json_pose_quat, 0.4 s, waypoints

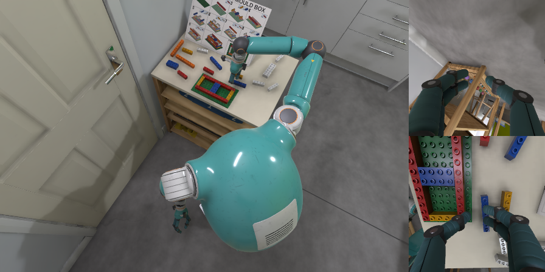R 484 -258 820, 2 -1 -100, 57 -82 2, 21, tips 0 -19 145, 12 19 146, -12 19 146. L 7 320 234, -68 31 -66, 1 -90 -43, 30, tips 0 24 146, 12 -23 147, -12 -23 147. Base. Camera -109 263 1828, 35 -21 -91, -48 -88 2
{"right": {"position": [0.484, -0.258, 0.820], "rotation": [0.008, 0.954, 0.301, 0.006], "gripper": 0.021, "thumb": [0.000, -0.019, 0.145], "index": [0.012, 0.019, 0.146], "middle": [-0.012, 0.019, 0.146]}, "left": {"position": [0.007, 0.320, 0.234], "rotation": [0.205, -0.908, -0.084, 0.355], "gripper": 0.030, "thumb": [0.000, 0.024, 0.146], "index": [0.012, -0.023, 0.147], "middle": [-0.012, -0.023, 0.147]}, "base": [0.000, 0.000, 0.000]}

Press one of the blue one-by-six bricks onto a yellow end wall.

{"right": {"position": [0.477, -0.287, 0.812], "rotation": [-0.001, 0.948, 0.318, 0.002], "gripper": 0.022, "thumb": [0.000, -0.020, 0.146], "middle": [-0.012, 0.019, 0.147]}, "left": {"position": [0.006, 0.321, 0.234], "thumb": [0.000, 0.024, 0.145], "index": [0.012, -0.023, 0.146], "middle": [-0.012, -0.023, 0.146]}}
